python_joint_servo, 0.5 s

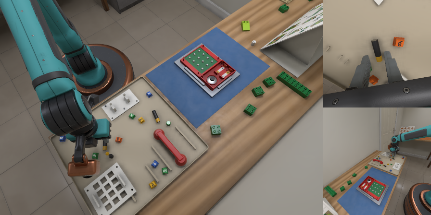R joints 28 0 111 0 69 20, 573 -272 55, 0 0 -100, 74 67 0, 26. Camera 846 -274 646, -27 33 -91, 81 59 -3
arm.servo_j([0.488, 0.005, 1.930, -0.003, 1.203, 0.352])
arm.gripper.move(0.026)

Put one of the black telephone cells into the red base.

arm.servo_j([0.488, 0.025, 1.970, -0.002, 1.145, 0.360])
